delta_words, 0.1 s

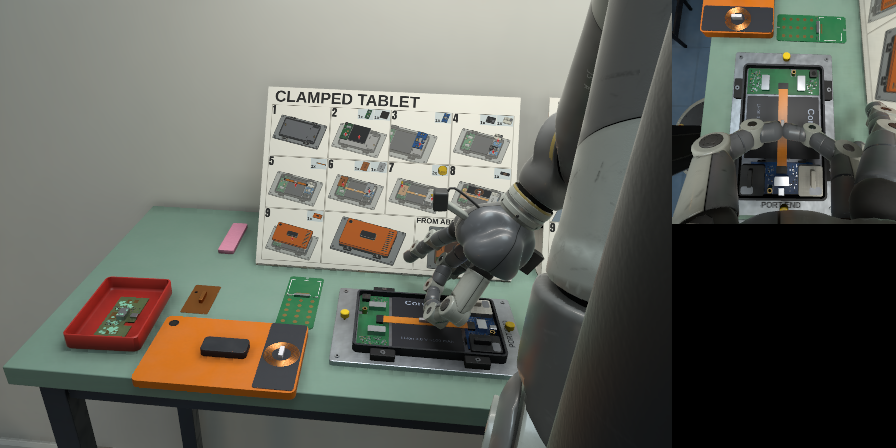R 137 434 603, -54 84 5, 12 1 99, 0, tips 0 -13 158, 30 110 168, 0 7 159, -30 110 168. Base. Camera 476, 1 46 89, 100 -2 0

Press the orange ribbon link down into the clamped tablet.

R right 0 open 1t500501499i500500500m500498499r500500500 B500500500
